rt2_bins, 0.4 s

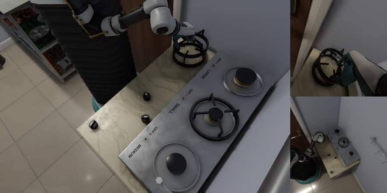R 485 -139 116, 11 10 -99, 74 65 15, 28, tips 15 17 124, 15 74 125, 6 45 63, -10 43 56, -22 42 50. Base. Camera 461 -792 683, -16 51 -84, 98 15 -9

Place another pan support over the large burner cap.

0 128 128 136 128 128 128 222 128 128 128 128 128 128 128 128 128 128 128 128 128 128 128 128 128 128
